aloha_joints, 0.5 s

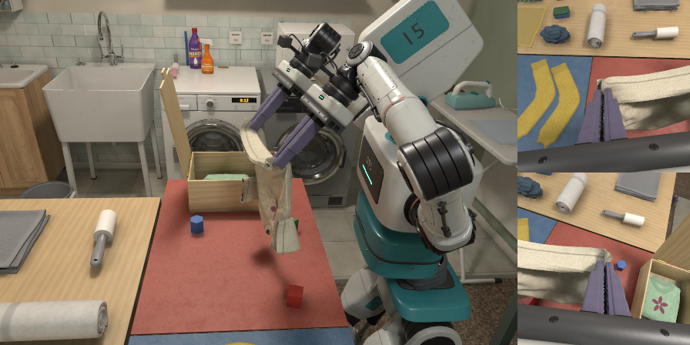R joints 128 26 -73 104 -85 96 -114, 440 -36 376, 61 18 -77, 28 -96 0, 3. L joints 149 34 -90 113 -72 104 92, 387 150 377, 61 17 -77, 27 -96 1, 4. Torso joints 315. Base. Camera 446 893 773, -2 -87 -50, -100 0 3
[2.598, 0.589, -1.567, 1.967, -1.254, 1.809, 1.605, 0.03, 2.229, 0.454, -1.274, 1.811, -1.477, 1.678, -1.988, 0.02, 0.315, 0.000, 0.000, 0.000]

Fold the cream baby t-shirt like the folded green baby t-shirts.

[2.598, 0.590, -1.567, 1.968, -1.254, 1.809, 1.605, 0.00, 2.229, 0.454, -1.274, 1.811, -1.477, 1.678, -1.988, 0.00, 0.315, 0.000, 0.000, 0.000]
